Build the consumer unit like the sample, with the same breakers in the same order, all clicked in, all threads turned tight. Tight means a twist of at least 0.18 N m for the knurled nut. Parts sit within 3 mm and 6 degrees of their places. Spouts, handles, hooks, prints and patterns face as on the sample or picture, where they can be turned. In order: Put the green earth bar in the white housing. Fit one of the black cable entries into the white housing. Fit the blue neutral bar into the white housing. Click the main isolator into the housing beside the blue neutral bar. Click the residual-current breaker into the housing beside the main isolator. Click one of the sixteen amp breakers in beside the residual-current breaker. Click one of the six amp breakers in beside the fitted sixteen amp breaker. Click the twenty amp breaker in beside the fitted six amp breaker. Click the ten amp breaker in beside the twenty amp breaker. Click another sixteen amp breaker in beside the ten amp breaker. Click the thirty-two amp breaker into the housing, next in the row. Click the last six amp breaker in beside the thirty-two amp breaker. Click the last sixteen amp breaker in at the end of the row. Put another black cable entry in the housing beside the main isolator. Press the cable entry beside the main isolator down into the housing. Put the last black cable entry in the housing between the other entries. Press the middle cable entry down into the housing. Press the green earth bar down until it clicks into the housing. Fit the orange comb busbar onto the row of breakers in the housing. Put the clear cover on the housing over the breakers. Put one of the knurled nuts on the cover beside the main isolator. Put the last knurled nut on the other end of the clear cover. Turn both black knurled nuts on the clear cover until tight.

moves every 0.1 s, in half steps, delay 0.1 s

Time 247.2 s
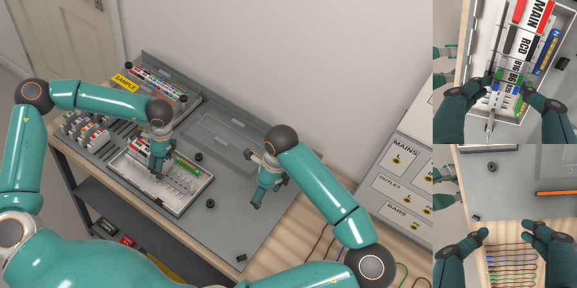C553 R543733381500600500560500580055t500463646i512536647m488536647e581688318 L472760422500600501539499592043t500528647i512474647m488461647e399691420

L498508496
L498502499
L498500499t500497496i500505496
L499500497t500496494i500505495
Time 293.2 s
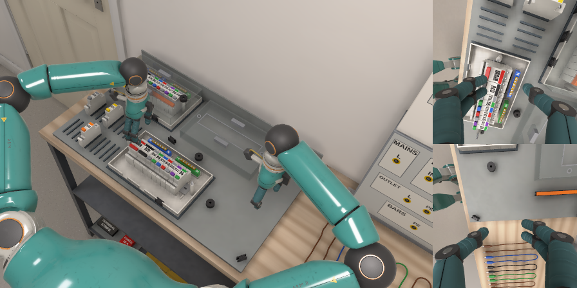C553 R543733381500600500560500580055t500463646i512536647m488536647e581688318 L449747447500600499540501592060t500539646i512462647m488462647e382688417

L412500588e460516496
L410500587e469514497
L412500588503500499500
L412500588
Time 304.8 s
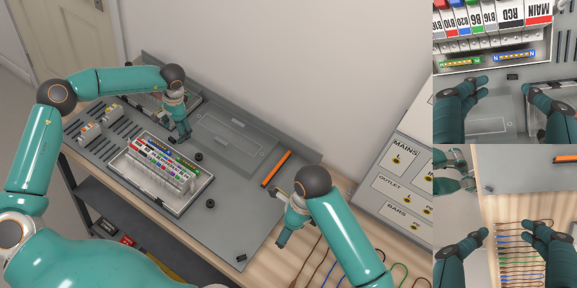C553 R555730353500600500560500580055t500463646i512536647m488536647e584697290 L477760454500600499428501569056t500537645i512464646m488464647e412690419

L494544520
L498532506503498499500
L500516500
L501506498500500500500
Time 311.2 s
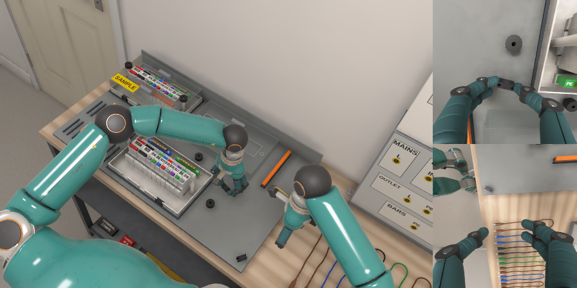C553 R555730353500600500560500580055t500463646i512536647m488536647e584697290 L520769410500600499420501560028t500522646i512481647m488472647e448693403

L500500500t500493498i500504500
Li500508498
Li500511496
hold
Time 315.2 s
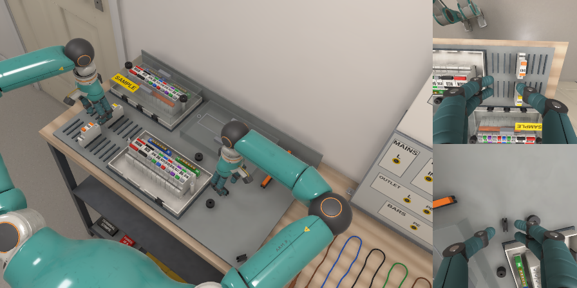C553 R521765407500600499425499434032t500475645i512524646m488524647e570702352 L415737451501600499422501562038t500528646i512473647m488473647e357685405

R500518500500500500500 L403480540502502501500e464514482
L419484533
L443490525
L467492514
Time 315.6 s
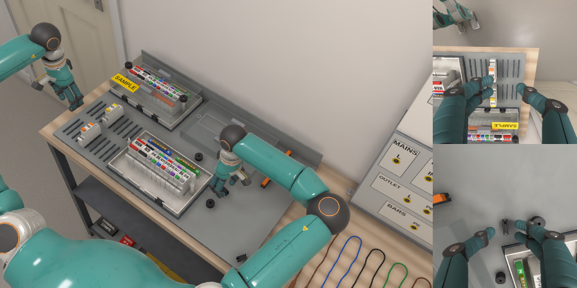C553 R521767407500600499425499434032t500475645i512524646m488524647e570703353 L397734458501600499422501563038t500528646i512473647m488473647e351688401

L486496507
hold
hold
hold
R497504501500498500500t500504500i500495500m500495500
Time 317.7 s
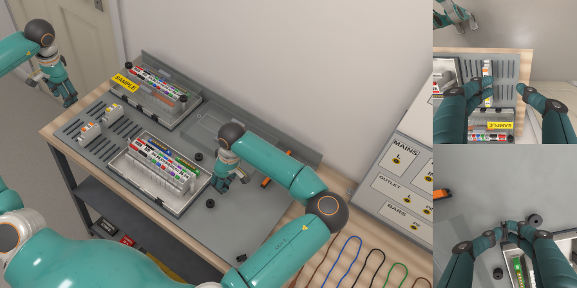C553 R518762408500600499427499431004t500489644i512509646m488509646e569701354 L395733459501600500422501563038t500528646i512473647m488473647e351688401

R444440506500496500500e464466527
R421452511500494500500e452470538
R403464514500492500500e437476550
R390478512500492500500e426484555
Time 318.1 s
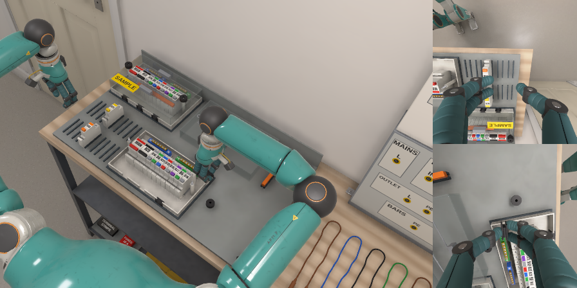C553 R501751410500600499431499428004t500488644i512509646m488509646e558695362 L395733459501600500422501563038t500528646i512473647m488473647e351688401

R381488514500492500500e415490557
R380498516500492500500e408494555
R380504516500492500500e404500550
R379510515500492500500e402502541
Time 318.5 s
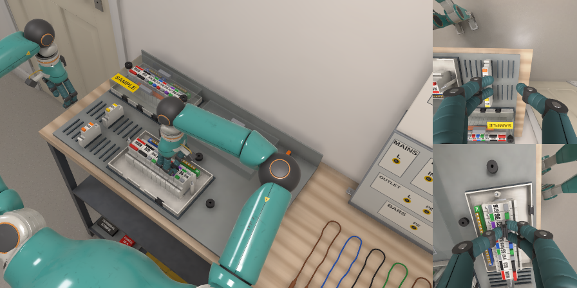C553 R475750413500600499435499424004t500488644i512509646m488509646e537693374 L395734459501600500422501563038t500528646i512473647m488473647e351688401

R381514514502492501500e399504535
R389522514502492501500e403514528
R401534513501494503500e411524524
R427548510e431528518
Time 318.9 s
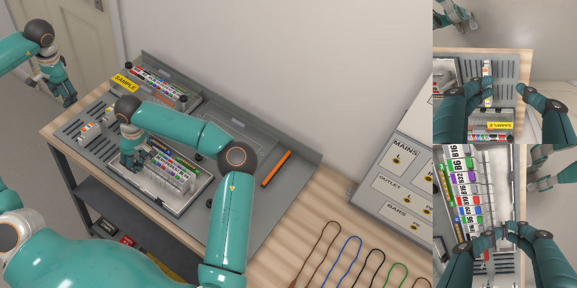C553 R450755416500600499440499420004t500489644i512509646m488509646e515696381 L395734459501600500422501563038t500528646i512473647m488473647e351688401

R453556506500498500500
R477544502
R494530501
R503518499
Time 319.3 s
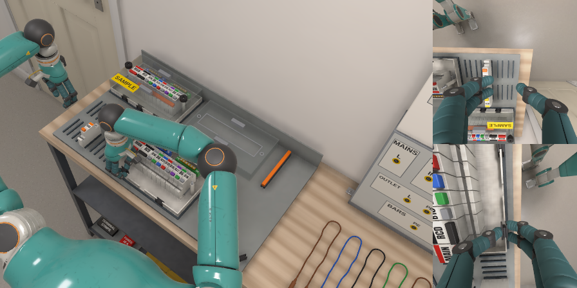C553 R444764417500600498440499420004t500489644i512509646m488509646e509702383 L395733459501600500422501563038t500528646i512473647m488473647e351688401

hold
R500502500
hold
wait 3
R500498500494500506500
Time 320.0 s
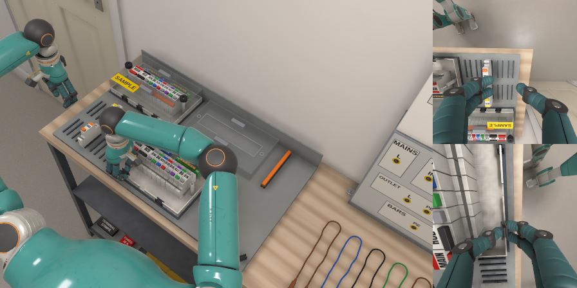C553 R444766417500600499440499420004t500489644i512509646m488509646e510702383 L395733459501600500422501563038t500528646i512473647m488473647e351688401

R499500502489500510500
hold
R499502502
R497504501499500502500
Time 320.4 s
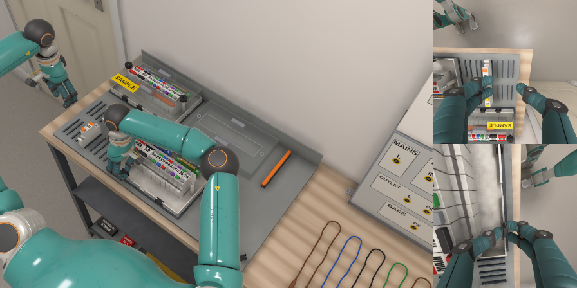C553 R444766417496600494440492420004t500489644i512509646m488509646e510704383 L395734459501600500422501563038t500528646i512473647m488473647e351688401

hold
R500504500500500500500
Rt500536475i500468481m500468480
hold
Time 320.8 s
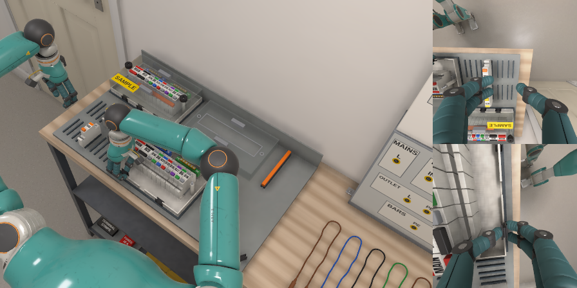C553 R444766417495600493440492420004t500489644i512509646m488509646e511705384 L395734459501600500422501563038t500528646i512473647m488473647e351688401

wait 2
R498502499
R498506499
R500510500
R500512500
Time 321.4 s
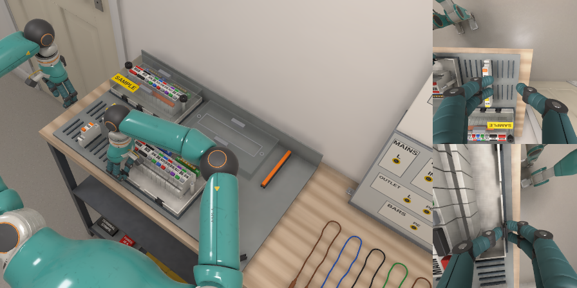C553 R444767417495600493440492420004t500488644i512509646m488509646e510705384 L395733459501600500422501563038t500528646i512473647m488473647e351688401

R500514500
R500514500
R500516500
hold
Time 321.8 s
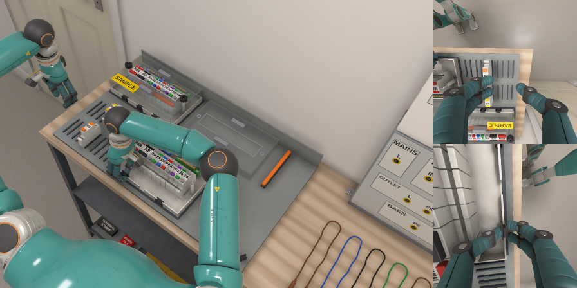C553 R444769417495600494440492420004t500489644i512509646m488509646e510707384 L395733459501600500422501563038t500528646i512473647m488473647e351688401

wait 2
R500504500t500520490i500483492m500482492
R500502500t500501500i500499500m500499500
Rt500499500i500501500m500501500
R500502500t500498500i500502500m500502500
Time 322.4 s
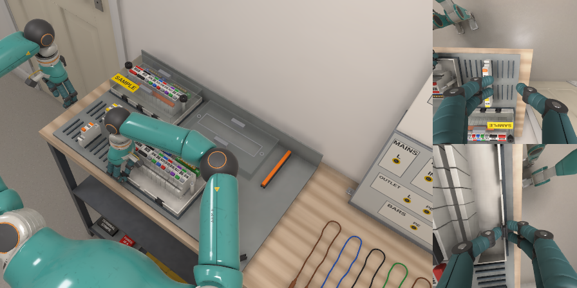C553 R444769417495600493440492420007t500486645i512511647m488511647e510707384 L395733459501600500422501563038t500528646i512473647m488473647e351688401

R500492500t500497499i500503499m500503499
R500482500i500503500
R498468496i500502500m500502500e495478497
R491460487497500501500t500499500i500503500m500504500e497474493
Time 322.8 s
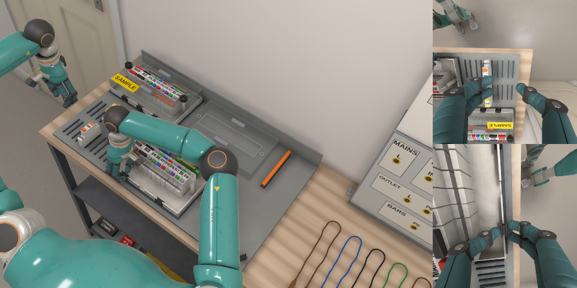C553 R443766417495600493440492420013t500484644i512514646m488513646e510704383 L395734459501600500422501563038t500528646i512473647m488473647e351688401

R482470476496500502500t500499501i500503500e496482495
R474488467496500502500
R477502469496500502500i500502501m500502501
R484504478t500499501
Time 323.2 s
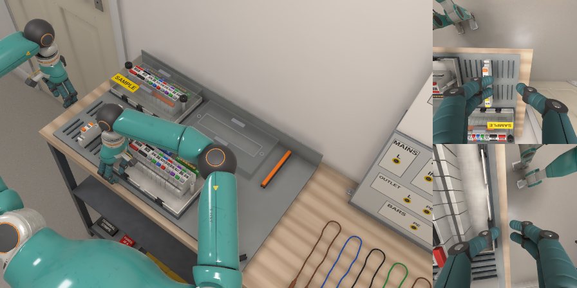C553 R439762411494599491441489420017t500483645i512516646m488517646e509702383 L395734459501600500422501563038t500528646i512473647m488473647e351688401

hold
R498500496
hold
R500500500
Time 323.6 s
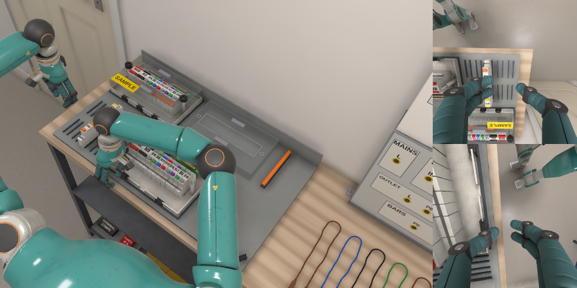C553 R438762409494599490441489420019t500482645i512517647m488518647e509702383 L395733459501600500422501563038t500528646i512473647m488473647e351688401

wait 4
R499502502
hold
hold
hold
Rt500492500i500508500m500508500
Rt500483500i500517500m500516500
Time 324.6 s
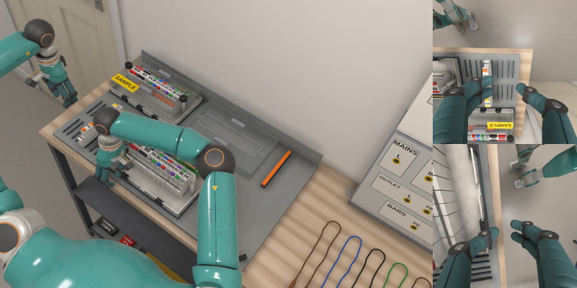C553 R438762409494599490441488420019t500481645i512518647m488518647e508702383 L395733459501600500422501563038t500528646i512473647m488473647e351688401

Rt500481500i500519500m500519500
hold
hold
hold
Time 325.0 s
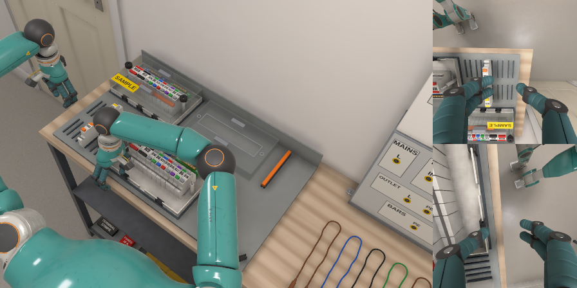C553 R438762409494599490441488420057t500462645i512536647m488536647e508702383 L395733459501600500422501563038t500528646i512473647m488473647e351688401

hold
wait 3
R501500498
R501502498
R500510500
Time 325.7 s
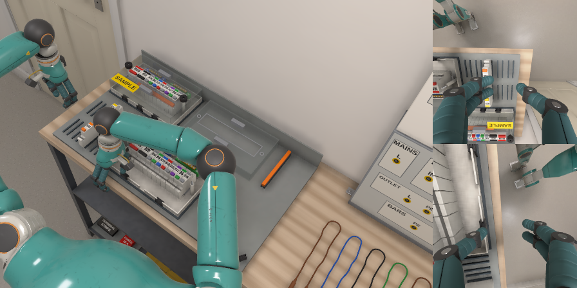C553 R438763409494599490441488420059t500461645i512537647m488538647e509702383 L395733459501600500422501563038t500528646i512473647m488473647e351688401

R500518500
R500522500
R500522500
R501524498
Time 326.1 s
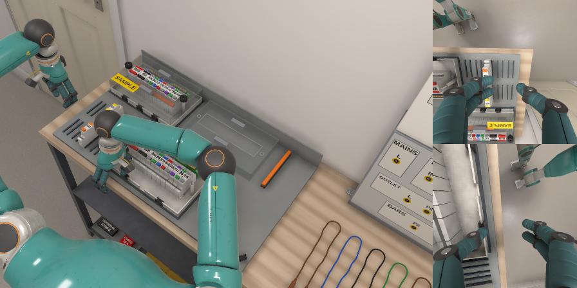C553 R438766409494599491440489420059t500462645i512537647m488538647e509704383 L395733459501600500422501563038t500528646i512473647m488473647e351688401

R498526499
R498524499t500499501
R499526497t500498501
R499526497
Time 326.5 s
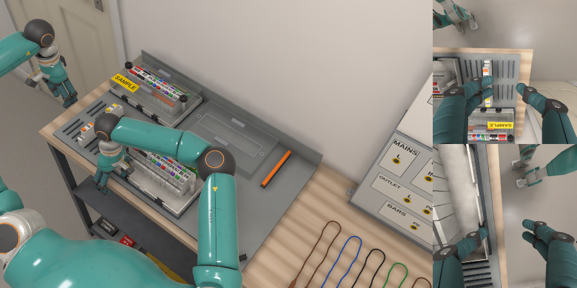C553 R438767409494600493440491420058t500462644i512537647m488538647e509705384 L395733459501600500422501563038t500528646i512473647m488473647e351688401

Rt500497502
hold
hold
R499518497t500496503e501510503
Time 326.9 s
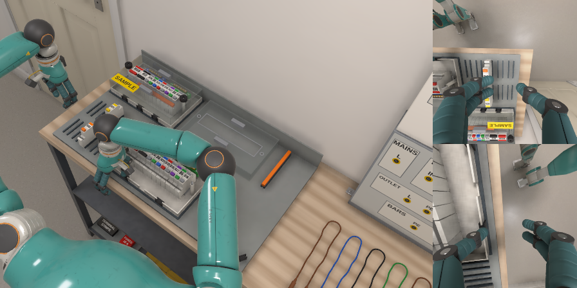C553 R438767409495600494440492420058t500463645i512537647m488538647e508705384 L395733459501600500422501563038t500528646i512473647m488473647e351688401

R498508499e497502501
R500500500t500495502
R500494500
R500488500
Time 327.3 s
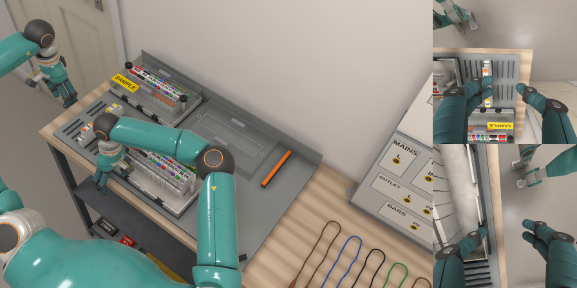C553 R438766409494599491440490420062t500459647i512537647m488538647e508703383 L395734459501600500422501563038t500528646i512473647m488473647e351688401

R500486500t500501499
R502490501t500503499
Rt500503499
R500500500
